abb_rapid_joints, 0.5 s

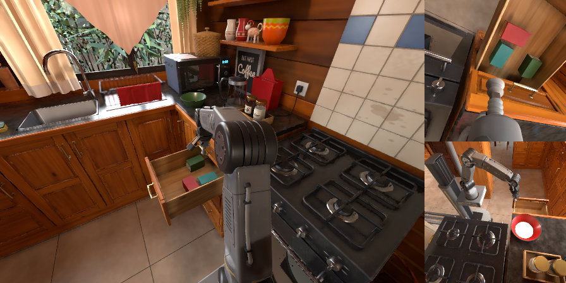R joints 29 23 14 91 -4 60 35, 554 -162 392, 13 -1 -99, 77 64 9, 40. Torso joints 394. Base. Camera 16 107 884, 70 -41 -58, -51 -86 0
MoveAbsJ [29.4,23.2,13.6,90.6,-4.0,59.8,35.0], vmax, fine, tool0;
g_MoveTo 40.0;
Set_torso [394.1];
Set_base [0.0,0.0,0.0];

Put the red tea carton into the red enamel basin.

MoveAbsJ [21.8,37.5,10.4,86.7,-7.8,47.2,55.9], vmax, fine, tool0;
Set_base [-0.1,0.0,0.0];
